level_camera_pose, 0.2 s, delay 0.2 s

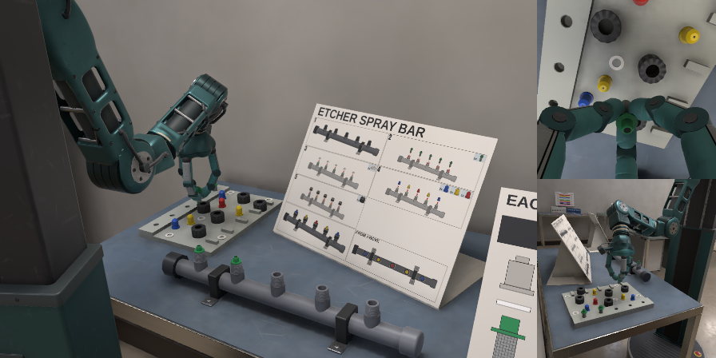R -186 463 1115, 0 100 1, 72 0 -69, 7, tips 0 -11 152, 10 6 152, -12 7 152. Base. Camera 556, -2 37 93, 100 6 0
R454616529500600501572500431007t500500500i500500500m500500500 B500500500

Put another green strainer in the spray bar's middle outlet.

R467610501500600500549500413000t500506497i493496496m507496497
